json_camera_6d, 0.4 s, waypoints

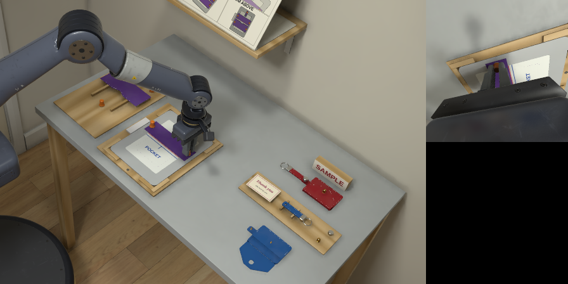R -71 21 1595, -13 67 73, -67 48 -57, 11. Base. Camera 1212, 13 -68 -73
{"arm": {"position": [-0.071, 0.021, 1.595], "rotation": [0.730, 0.562, -0.388, -0.670, 0.480, -0.566], "gripper": 0.011}, "base": [0.000, 0.000, 0.000]}

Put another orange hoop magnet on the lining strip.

{"arm": {"position": [-0.071, 0.021, 1.596], "rotation": [0.724, 0.565, -0.395, -0.676, 0.472, -0.565], "gripper": 0.024}, "base": [0.000, -0.001, 0.001]}
